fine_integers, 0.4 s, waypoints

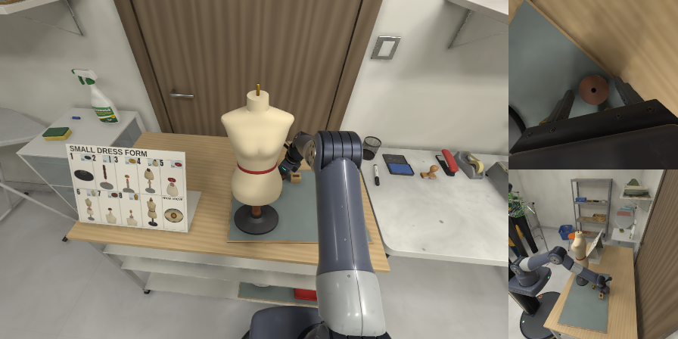R 706 102 826, 16 30 -94, 88 -47 0, 78. Base. Head 5 46. Camera 22 161 1555, 69 6 -72, 9 -100 0
70627,10150,82643,-25159,-15044,-4446,7816,0,0,0,855,8029

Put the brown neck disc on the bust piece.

70692,10055,82671,-25083,-14964,-4395,3475,1,-30,-3,676,8007
